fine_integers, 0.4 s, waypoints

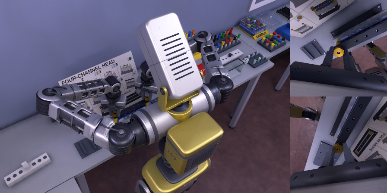R 351 -85 157, 0 0 -100, 76 65 0, 25. L 345 103 157, 0 0 -100, -65 -76 0, 27. Base. Camera -383 428 1216, 54 -37 -76, -53 -84 3
35069,-8507,15696,13106,28548,-14,2492,34492,10327,15721,29485,-10840,-58,2664,0,0,0

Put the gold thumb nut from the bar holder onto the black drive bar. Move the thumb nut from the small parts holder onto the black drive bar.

35074,-8499,15604,14583,27824,-14,3992,34586,10319,15524,28825,-12495,-58,4164,8,-4,-1
